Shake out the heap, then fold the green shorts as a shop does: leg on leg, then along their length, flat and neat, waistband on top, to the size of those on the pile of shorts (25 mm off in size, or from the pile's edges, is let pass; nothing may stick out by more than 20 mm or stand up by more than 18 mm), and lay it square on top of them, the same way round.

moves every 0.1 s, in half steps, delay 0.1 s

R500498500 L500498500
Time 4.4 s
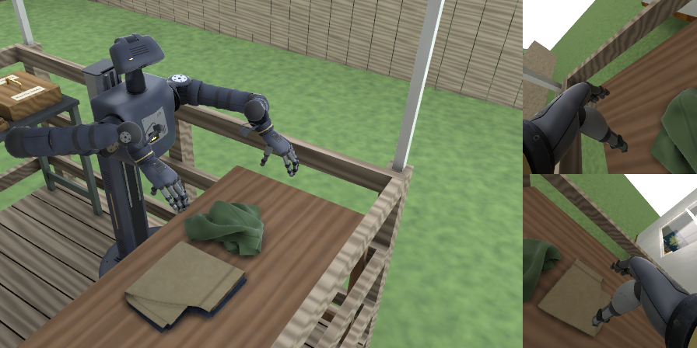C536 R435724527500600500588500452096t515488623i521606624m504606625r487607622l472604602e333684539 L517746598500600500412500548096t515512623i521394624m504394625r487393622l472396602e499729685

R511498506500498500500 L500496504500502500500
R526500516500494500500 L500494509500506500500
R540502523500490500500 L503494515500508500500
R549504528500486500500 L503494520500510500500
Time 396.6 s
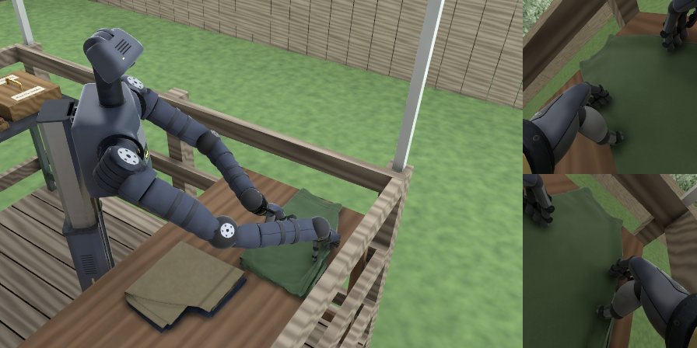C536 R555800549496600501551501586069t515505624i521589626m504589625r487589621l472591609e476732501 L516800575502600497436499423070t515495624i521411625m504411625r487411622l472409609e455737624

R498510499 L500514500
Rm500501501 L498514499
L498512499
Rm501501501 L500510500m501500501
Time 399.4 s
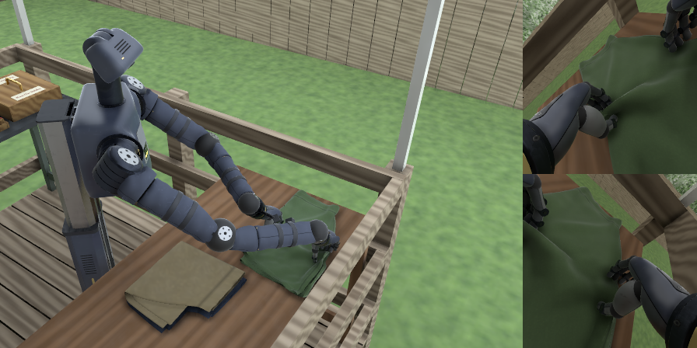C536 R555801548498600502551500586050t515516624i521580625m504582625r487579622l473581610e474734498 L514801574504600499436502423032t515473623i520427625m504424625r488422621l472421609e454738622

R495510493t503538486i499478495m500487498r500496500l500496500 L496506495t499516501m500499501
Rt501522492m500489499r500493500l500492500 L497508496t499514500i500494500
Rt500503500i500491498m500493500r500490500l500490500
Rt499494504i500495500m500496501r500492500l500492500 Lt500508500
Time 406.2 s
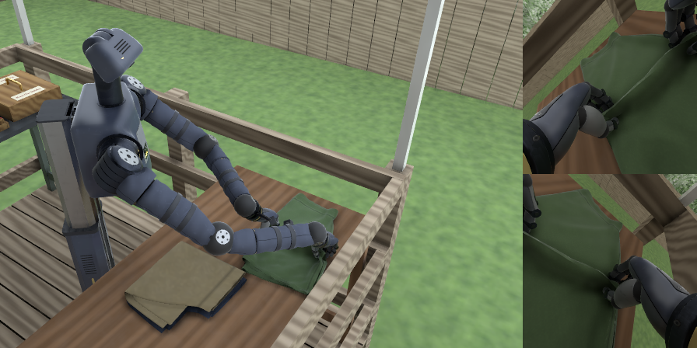C536 R553801546498600502551499586006t516541622i521562625m504563625r488559622l472560609e473735496 L511801570503600498436500423021t516469623i521434625m504433625r488437622l472436609e453739620

Lm500502501r500503500l500502500
Lt499503501r500502500l500501500
L497508496503500499500t499505501i500499500m500499501r500499500l500497500
L496508495505502498500t499506501i500498500m500498500r500495500l500494500
L496508498t499507500i500497500m500497500r500493499l500492500
L500508500500500500500t499505501i499500500m499500500r500496500l500497500
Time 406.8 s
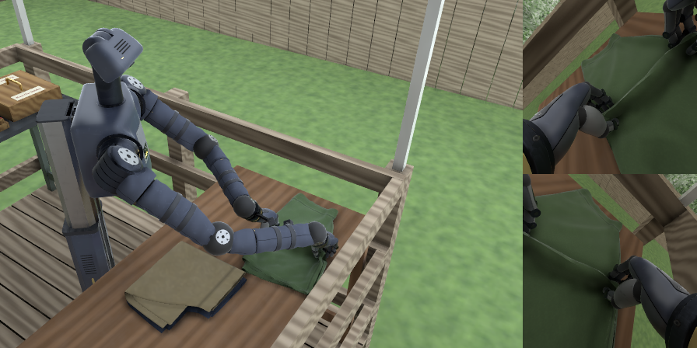C536 R553801546498600502551499586006t516541622i521562625m504563625r488559622l472560609e473735496 L511801570505600500436503423023t516470624i521432625m504432625r488434622l472432609e453739619

L501506503500500500500i500501500r500498500
L503506504t500501501i500503500m500503500r500503500l500503500
L503508506502500501500t500494499i500503500m500502500r500506500l500505500
L503508506t501485496i500507498m500504499l500505500
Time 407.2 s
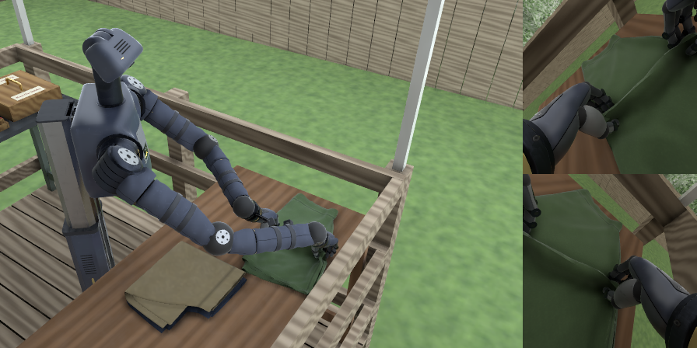C536 R553801546498600502551499586006t516541622i521562625m504563625r488559622l472560609e473735496 L511801570505600500436503424023t515472624i521434625m504434625r488433622l472431609e453739620

L503506506t502478493i500510497m500505498r500504500
Li500510497l500503500
L503504504m500504499r500502500
L501506503
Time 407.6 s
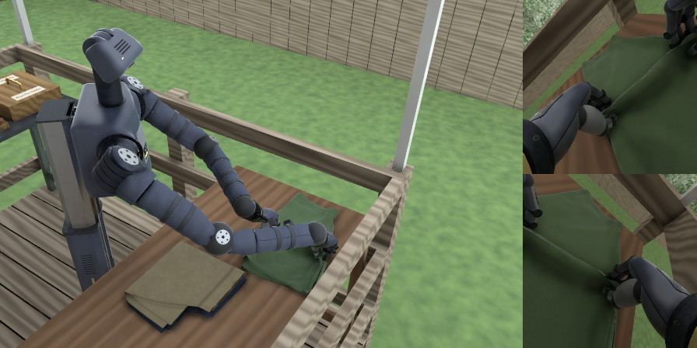C536 R553801546498600502551499586006t516541622i521562625m504563625r488559622l472560609e473735496 L512801571505600501436504424008t516460621i521438624m504437624r488438622l472437609e453739620

Lt501488496i499509498r500502500l500501500
Lt501487495m500504499r500502500l500502500
Lr500503500
Lt501486495i500510497m501505499
hold
Ll500501500
Lt501485494i499510497r500502500
Lm500505498
R498510495
R498506495 L502504501r500502499l500501500
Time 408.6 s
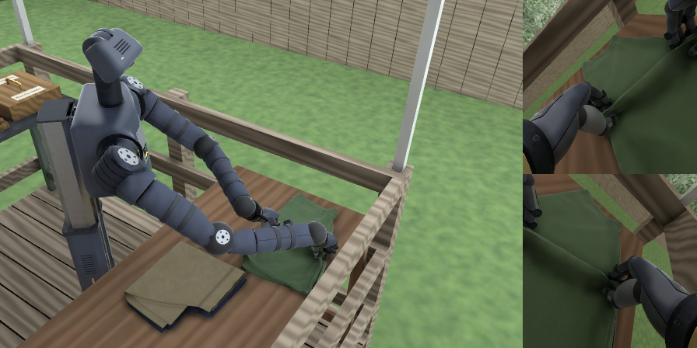C536 R553801546498600502551499586006t516541622i521562625m504563625r488559622l472560609e473735496 L512801571505600501436504424007t516461622i521439625m504438624r487440622l472440609e453739620

R498502495 L501500503
R498498495 L499494502
R497492496i499489496 L499490502499500502500i500510497
R499488497 L500486500
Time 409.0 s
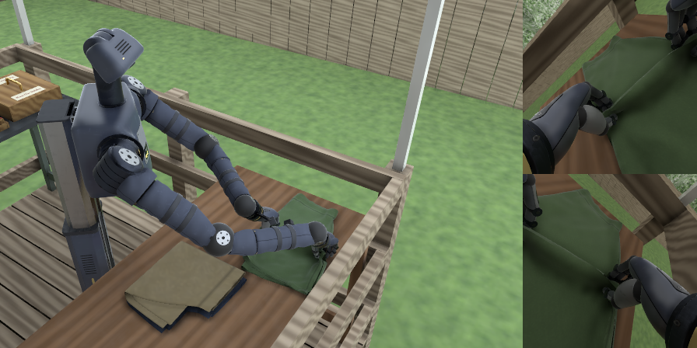C536 R553800546497600501551500586005t516541622i521562625m504562624r488559622l472560609e473735495 L512800571505600501436503424005t517459622i521439625m504439624r487441622l472441609e453739621

R498482499 L500482500i499510497m500505499r500502500
R500478500499502502500 L500478500t501487495i499510497l500501500e507490508
R501478498i500489497 L500478500e511484510
R501478498 L500478500497502501500t501486494i500511496r500502500e512482511
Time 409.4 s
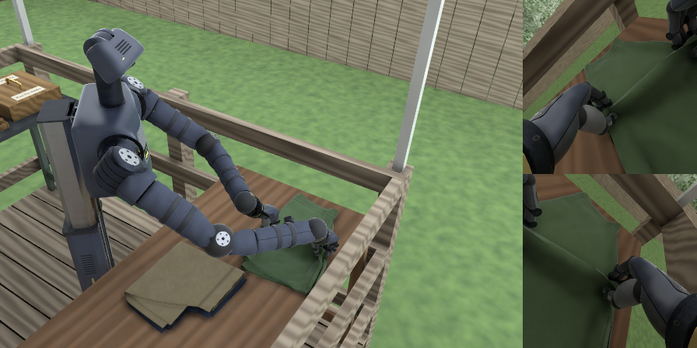C536 R553796546496600501552501586005t516541622i520561625m504561624r488559622l472560609e473734493 L512796571504600500435503424003t517458622i521440625m504440625r487442622l472441609e455736622

R498476499 L500476500m500505498l500501500e511484510
R499474502t501515494i500488496r500498499l500499500 L499474502t501485494r500502499e510486507
R500476500 L497476501
R500474500 L498474499499502502500
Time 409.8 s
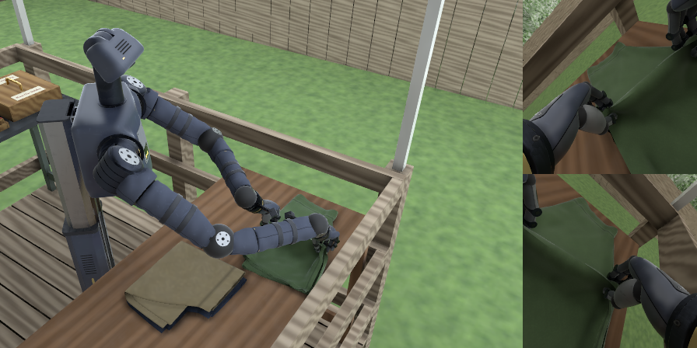C536 R553792546496600501552501586005t516541622i521561625m504561624r488559622l472559609e473732491 L512791572504600499435502424003t517458622i521440625m504441625r487443622l472442609e457733624

R501474498500502500500m500495499 L500474500i499511496r500502500e512482506
R500474500 L500476500e514478507
R498476499 L500476500499500502500e512480506
R498478499r500498500 L500478500
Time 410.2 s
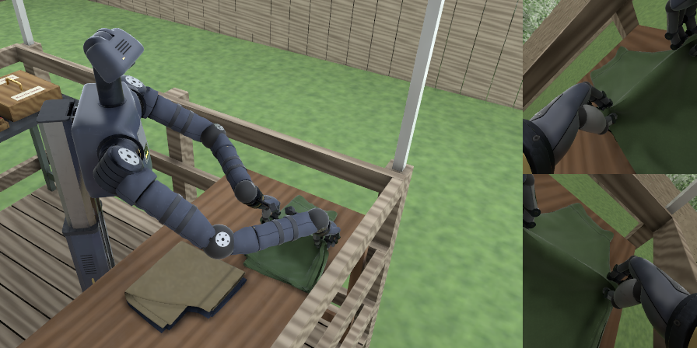C536 R553786546496600501552501585005t516541622i521561625m504561625r488558622l472559609e474731489 L512786572503600498434501425003t517458622i520440625m504441625r487443622l472442609e460729626

R500478500t501516493i499488496 L500478500
R500480500 L498480499
R500480500 L500480500
R500482500l500499500 L500482500499502502500l501501500
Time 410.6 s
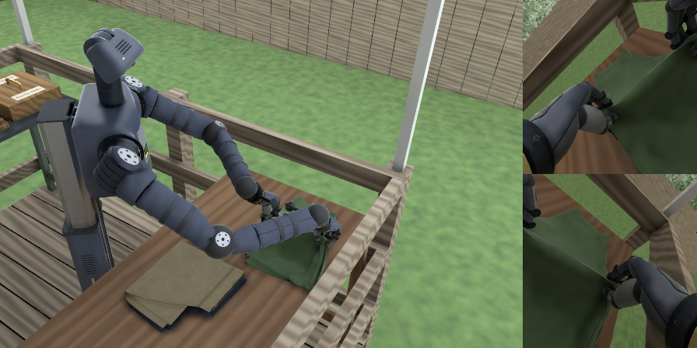C536 R553783546496600501552501585005t516541622i521561625m504561625r487558622l472559609e474730488 L512782572503600498434500425003t517458622i520440625m504441625r487443622l472442609e460728626

R500484500 L500484500
R500486500 L498486499
R500488500500502500500r500498499 L498488499
hold
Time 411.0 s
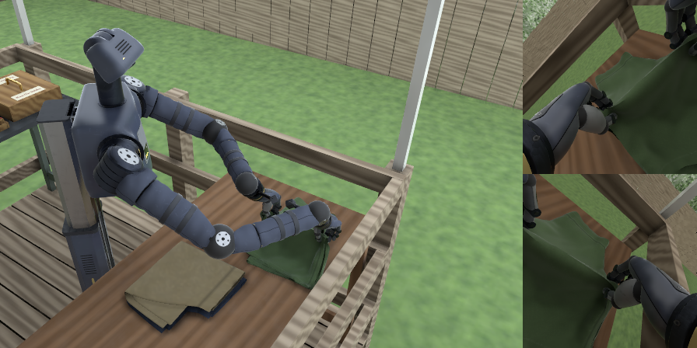C536 R553780546496600501553501585005t516541622i521561625m504561625r487558622l472558609e474729488 L512780572502600498433499425003t517458622i520440625m504441625r487443622l473443609e461727627

R498496499
hold
Li500512496
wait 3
L496498498
hold
hold
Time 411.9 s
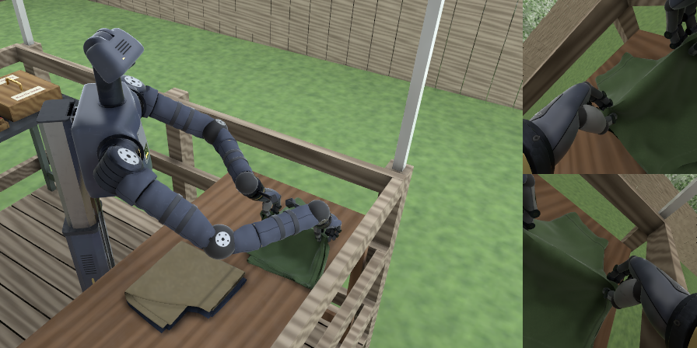C536 R553780546496600501553501585005t516541622i521561625m504561625r487558622l472558609e474729488 L512780571502600498434499425003t517458622i521440625m504441625r487443622l473443609e461727627

Lm500505498
hold
R500492500 L499492502
R500482500e502482501 L499482502e501482503
R501470498e502468501 L500468500m501505498e502468501
R499458497500500500500e500460500 L498458499e500462500
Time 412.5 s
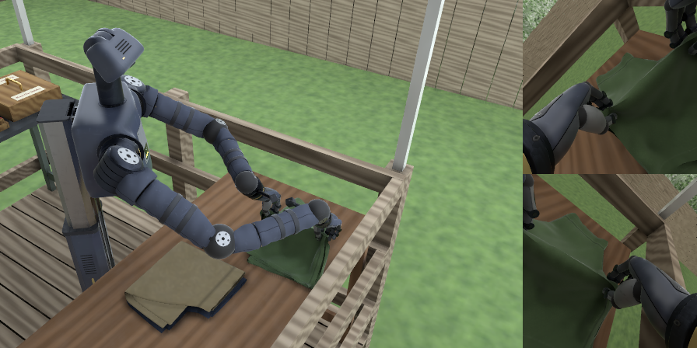C536 R554778546496600501553501585005t516541622i521561625m504561625r487558622l472558609e474726488 L512777572502600498434499425003t517458622i521440625m504441625r487443622l473443609e461723627

R496450498e501458498 L496450498e499460502
R498444499e501456498 L498446499e501456503
R500452500e500458500 L500452500e501458503
R500458500e499460502 L499456502e499460502
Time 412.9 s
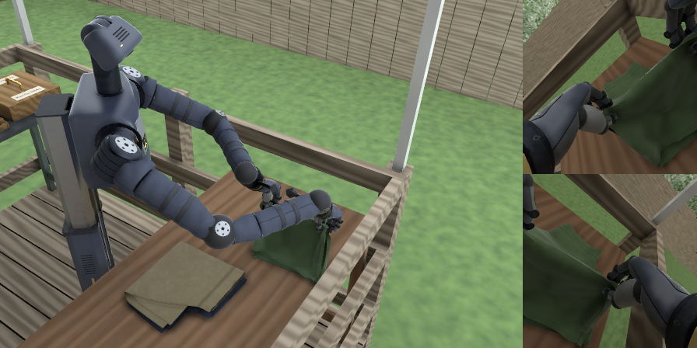C536 R553767546496600501553501585005t516541622i521561625m504561625r487558622l472558609e475716487 L512767571502600498433499425003t517458622i521440625m504441625r487443622l473443609e461714627

R498454499e500458500 L500454500e499458502
R498452499e500458500 L498454499e500458500
R498454499e500460500 L498454499r501502499e500460500
R498460499e501462503 L498460499e499462502
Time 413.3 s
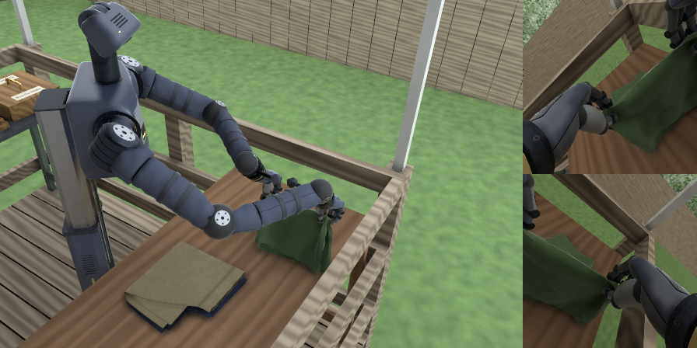C536 R553758546496600501553501585005t516541622i521561625m504561625r487558622l472558609e475707487 L512758571502600498433499425003t517458622i521440625m504441625r487443622l473443609e461705627

R500458500e499460502 L498458499e499462502
R500460500e501460503 L498458499e499462502
R500458500e499460502 L498458499e500460500
R498456499e500460500 L498458499e500460500
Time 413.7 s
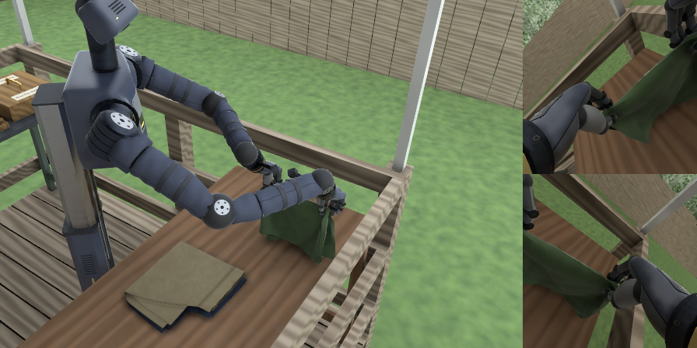C536 R553749546496600501553501585005t516541622i521561625m504561625r487558622l472558609e475699487 L512749571502600498433499425003t517458622i521440625m504441625r488444622l473443609e461696627

R498456499e500460500 L500456500e499462502
R498464499e499462502 L500464500e497464501
R498476499e498470504 L497476501e497472501
hold
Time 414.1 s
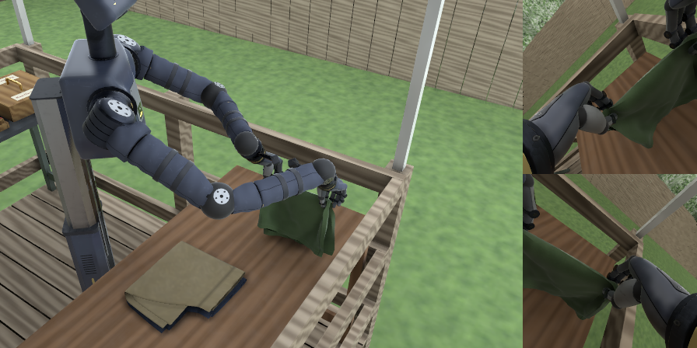C536 R553741546496600501553501585005t516541622i521561625m504561625r487558622l472558609e474690488 L512741571502600498434499425003t517458622i521440625m504441625r488444622l473443609e461688627

hold
hold
hold
hold
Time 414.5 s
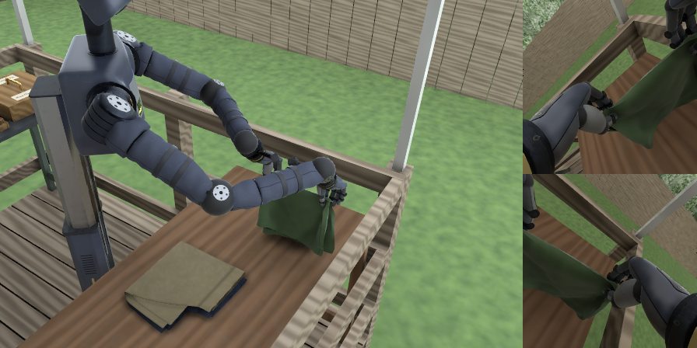C536 R553741546496600501553501585005t516541622i521561625m504561625r487558622l472558609e474690488 L512741572502600498434499425003t517458622i521440625m504441625r488444622l473443609e461688627

hold
hold
hold
hold
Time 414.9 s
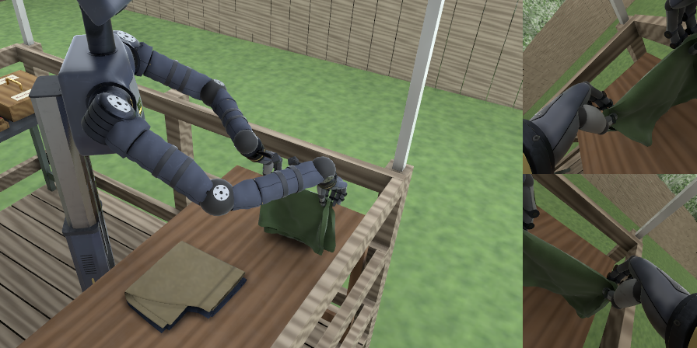C536 R553741546496600501553501585005t516541622i521561625m504561625r487558622l472558609e474690488 L512741572502600498434499425003t517458622i521440625m504441625r488444622l473443609e461688627

hold
hold
hold
hold
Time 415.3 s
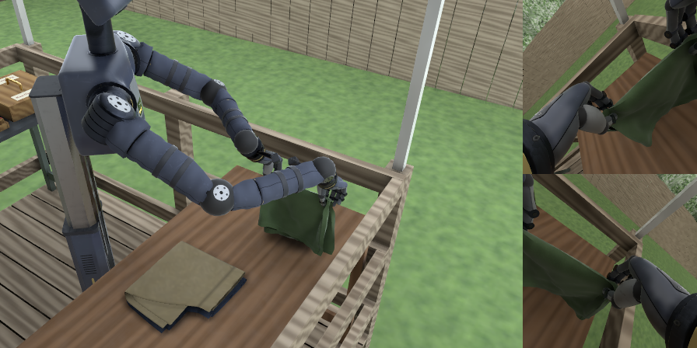C536 R553741546496600501553501585005t516541622i521561625m504561625r487558622l472558609e474690488 L512741572502600498434499425003t517458622i521440625m504441625r488444622l473443609e461688627

hold
hold
hold
hold
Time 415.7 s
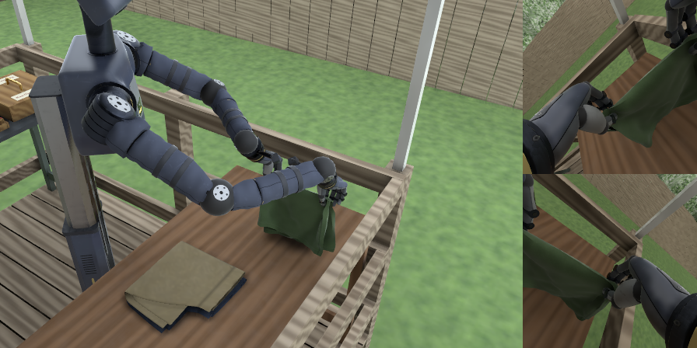C536 R553741546496600501553501585005t516541622i521561625m504561625r487558622l472558609e474690488 L512741572502600498434499425003t517458622i521440625m504441625r488444622l473443609e461688627

hold
hold
hold
hold
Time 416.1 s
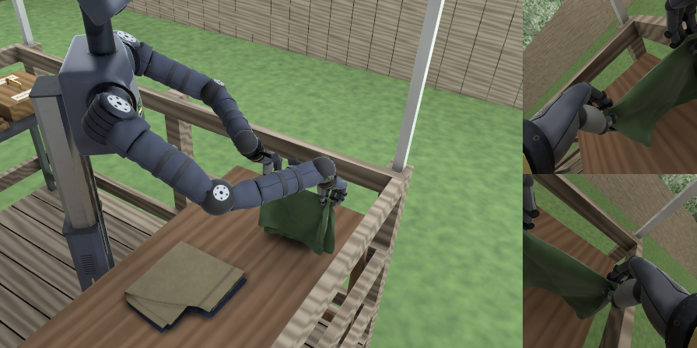C536 R553741546496600501553501585005t516541622i521561625m504561625r487558622l472558609e474690488 L512741572502600498434499425003t517458622i521440625m504441625r488444622l473443609e461688627

hold
hold
hold
hold
hold
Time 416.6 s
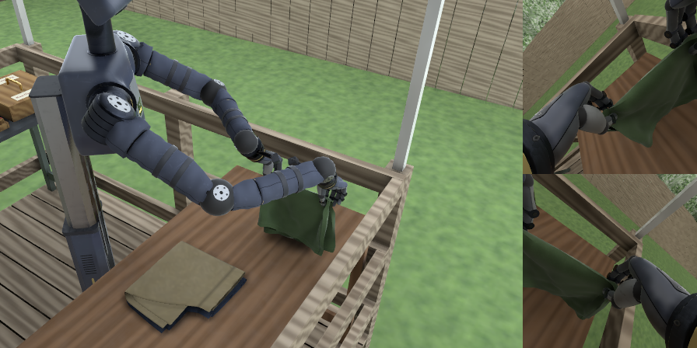C536 R553741546496600501553501585005t516541622i521561625m504561625r487558622l472558609e474690488 L512741572502600498434499425003t517458622i521440625m504441625r488444622l473443609e461688627

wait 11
R500492500 L500490500
R500486500 L500484500
R501480498 L498480499
R499480497501498498500 L498480499
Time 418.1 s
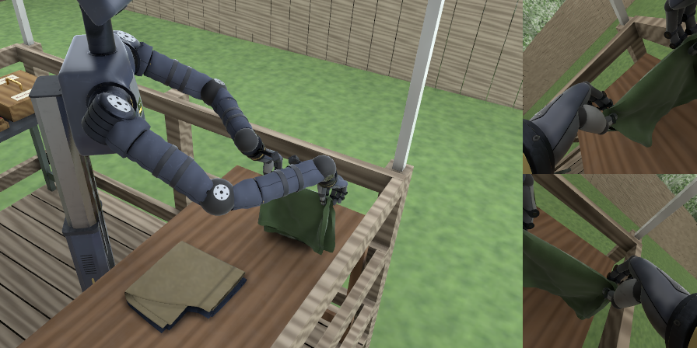C536 R554739546496600501553501585005t516541622i521561625m504561625r487558622l472558609e475690487 L512739571502600498433499425003t517458622i521440625m504441625r488444622l473443609e461687627

R498480499 L498478499499498497500
R498480499 L498478499
R498478499 L497478501
R498478499500498500500 L497478501
